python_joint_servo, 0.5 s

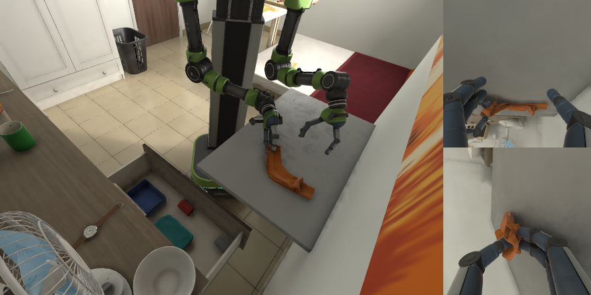R joints -59 2 87 -100 -57 -84, 510 128 885, 84 4 -54, -53 -3 -84, 6, tips 0 -14 144, 12 9 145, -12 8 146. L joints 24 -10 126 12 -68 -152, 479 299 903, 32 -39 -86, 77 64 0, 100, tips 0 59 146, 12 -58 147, -12 -58 147. Torso joints 619. Base. Camera 1072 -115 1487, -68 6 -73, 1 100 7
right.servo_j([-1.031, 0.037, 1.522, -1.740, -0.993, -1.467])
right.gripper.move(0.006)
right.move_thumb(0.000, -0.014, 0.144)
right.move_index(0.012, 0.009, 0.145)
right.move_middle(-0.012, 0.008, 0.146)
left.servo_j([0.412, -0.179, 2.192, 0.208, -1.188, -2.659])
left.gripper.move(0.100)
left.move_thumb(0.000, 0.059, 0.146)
left.move_index(0.012, -0.058, 0.147)
left.move_middle(-0.012, -0.058, 0.147)
torso.move(0.619)
base.move(0.000, 0.000, 0.000)

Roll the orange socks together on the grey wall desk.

right.servo_j([-1.053, 0.021, 1.609, -1.611, -1.011, -1.599])
right.gripper.move(0.044)
right.move_thumb(0.000, -0.032, 0.146)
right.move_index(0.012, 0.030, 0.147)
right.move_middle(-0.012, 0.031, 0.147)
left.move_thumb(0.000, 0.059, 0.145)
